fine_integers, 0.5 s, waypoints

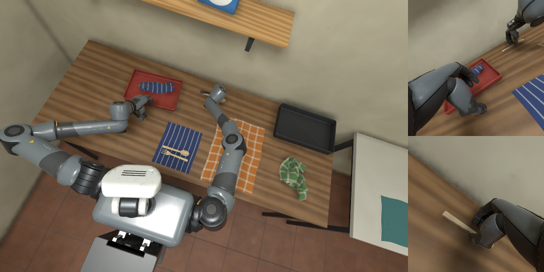R 778 -93 25, 1 0 -100, 100 -4 1, 24, tips 17 26 124, 25 67 125, 6 67 125, -13 40 66. L 489 222 146, 9 -18 -98, -100 1 -9, 55, tips 17 -11 124, 27 -83 125, 6 -83 125, -13 -41 67. Base. Camera 75 -104 1146, 35 0 -94, 30 -95 11
77790,-9315,2499,22633,21779,113,2444,1701,2613,12354,2531,6672,12475,560,6743,12485,-1309,4001,6634,48930,22230,14597,21485,-21830,2909,5538,1677,-1098,12359,2683,-8281,12479,560,-8291,12479,-1313,-4050,6664,0,0,0

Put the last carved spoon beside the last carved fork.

77793,-9416,1544,22535,21886,110,2418,1711,2608,12351,2512,6679,12472,560,6749,12482,-1329,4010,6605,48932,22223,14600,21486,-21831,2909,5579,1679,-1049,12407,2719,-8282,12477,560,-8353,12417,-1315,-4050,6673,10,0,3
